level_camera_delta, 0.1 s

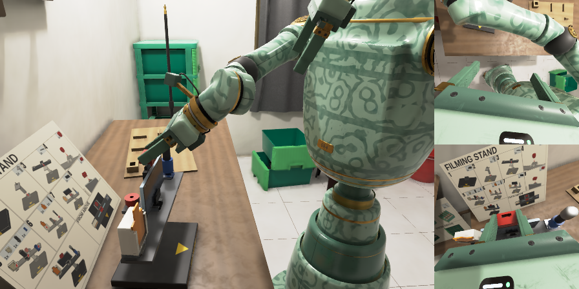R -140 255 552, -79 61 7, 7 -2 100, 39. L 164 72 614, -35 90 27, 18 -21 96, 110. Base. Camera 1302, 0 39 92, 100 0 0

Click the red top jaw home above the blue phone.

R500502499499500500490 L500500500500500500500 B500500500
